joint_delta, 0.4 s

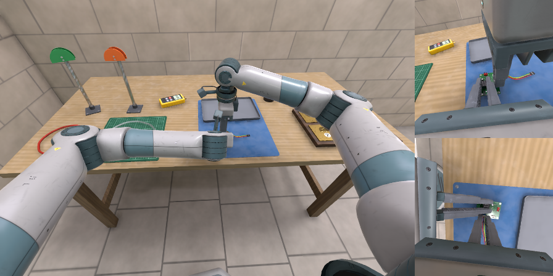R joints 78 35 -74 97 -98 100 -17, 629 -189 36, 0 1 -100, 97 -23 0, 11. L joints 75 4 -95 106 -159 89 91, 641 -150 27, 78 -19 -60, -23 -97 0, 14. Torso joints 596. Camera 134 -18 522, 70 -15 -70, -21 -98 0

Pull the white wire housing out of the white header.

R498501500504500500503497 L496501497496499495501486
